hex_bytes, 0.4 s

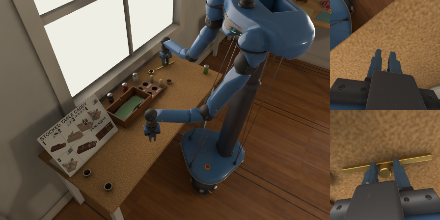R 15 1261 1705, 0 100 0, 80 0 59, 34. L -68 1216 866, 0 100 0, -98 0 -20, 17. Base. Camera 2050, 1 74 67, 100 -1 0

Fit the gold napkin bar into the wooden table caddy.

7FA7FD7DC800800800FFF800800800800800800D21800800800
